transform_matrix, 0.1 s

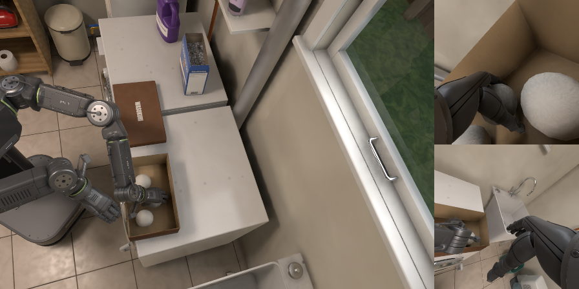R 567 36 328, 0 0 -100, 100 0 0, 81, tips 13 -10 103, 18 89 104, 3 90 105, -11 90 102, -24 88 86. L 655 180 18, 0 0 -100, -76 -65 0, 78, tips 13 6 105, 18 -84 105, 3 -85 106, -11 -84 102, -23 -84 88. Camera 817 -84 1340, -5 44 -90, 86 47 19
right matrix: -0.001 1.000 -0.001 0.567 1.000 0.001 -0.001 0.036 -0.001 -0.001 -1.000 0.328; gripper: 0.081; thumb: 0.013 -0.010 0.103; index: 0.018 0.089 0.104; middle: 0.003 0.090 0.105; ring: -0.011 0.090 0.102; little: -0.024 0.088 0.086
left matrix: 0.654 -0.756 0.000 0.655 -0.756 -0.654 0.001 0.180 -0.001 -0.001 -1.000 0.018; gripper: 0.078; thumb: 0.013 0.006 0.105; index: 0.018 -0.084 0.105; middle: 0.003 -0.085 0.106; ring: -0.011 -0.084 0.102; little: -0.023 -0.084 0.088

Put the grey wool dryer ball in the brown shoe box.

right matrix: -0.005 1.000 0.002 0.567 1.000 0.005 0.002 0.038 0.002 0.002 -1.000 0.328; thumb: 0.013 -0.008 0.104; index: 0.018 0.086 0.105; middle: 0.003 0.087 0.105; ring: -0.011 0.087 0.102; little: -0.024 0.086 0.087
left matrix: 0.654 -0.756 0.000 0.654 -0.756 -0.654 0.001 0.180 -0.001 -0.001 -1.000 0.022; middle: 0.003 -0.085 0.105
